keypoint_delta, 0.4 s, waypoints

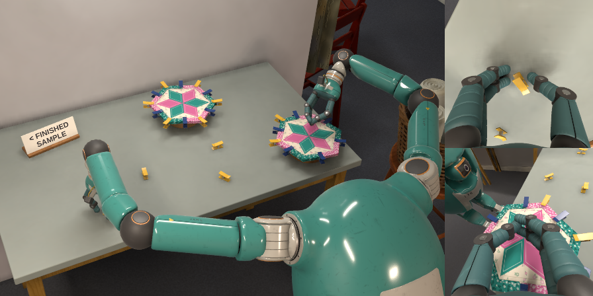R 353 1247 1537, -45 57 -69, -78 14 62, 0, tips 0 -4 143, 12 1 145, -12 1 145. L -287 1365 1221, 0 100 0, -94 0 35, 27, tips 0 23 145, 12 -22 147, -12 -22 146. Base. Camera 2182, 3 67 74, 100 -5 0

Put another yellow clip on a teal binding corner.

R500500500t500497501i500502501m500502501 L500500500507500497492500503t500496500i500505500m500505500 B500500500
